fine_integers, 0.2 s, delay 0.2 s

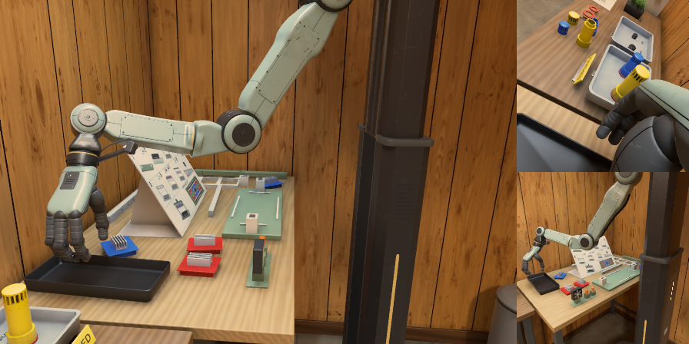R 596 270 113, -12 -13 -98, 22 96 -16, 57, tips 19 17 149, 27 92 150, 5 96 150, -16 94 146. Base. Camera 266 1048 489, -3 -96 -27, -100 2 1
59627,26963,11302,-3533,-30050,2242,5729,1940,1733,14899,2683,9189,15004,544,9556,14961,-1605,9377,14570,0,0,0

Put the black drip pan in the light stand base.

60660,28873,10001,-3049,-29503,2990,3449,1940,2908,14901,2682,8156,15006,546,8357,14962,-1604,8290,14571,-8,0,-3
